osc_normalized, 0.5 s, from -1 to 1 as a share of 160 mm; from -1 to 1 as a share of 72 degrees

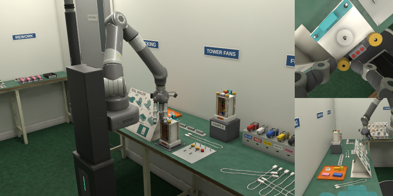R 427 56 197, 0 0 -100, -71 -70 0, 24, tips 0 -24 176, 30 120 161, 0 22 178, -30 123 158. Base. Camera -709 -1259 881, 59 75 -31, 78 -63 -4

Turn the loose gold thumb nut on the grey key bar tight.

[0.001, 0.001, -0.003, 0.000, 0.000, -0.010, 0.80, 0.000, 0.023, 0.000, 0.000, 0.011, -0.012, 0.000, -0.024, 0.001, 0.000, 0.003, -0.009, 0.000, 0.000, 0.000]
